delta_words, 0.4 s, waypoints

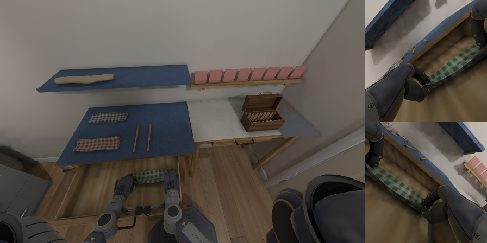R -76 718 207, -5 93 37, -13 -38 92, 0, tips 16 40 123, 23 54 126, 6 54 124, -10 43 56, -22 42 51. L -267 718 189, -3 93 37, 6 37 -93, 0, tips 16 -42 123, 24 -56 125, 6 -56 124, -10 -43 56, -22 -42 51. Base. Head -6 49. Camera 1442, 0 75 66, 100 0 0

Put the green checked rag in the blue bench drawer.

R left 1 up 1 near 8 tipnear 8 tipright 1 open 28t499484502i500516500m500515501r500497508l501498506 L right 3 up 1 near 7 tipnear 8 tipright 1 open 28t499518502i500486501m501486501r500502508l500503506 B500500500 E500500
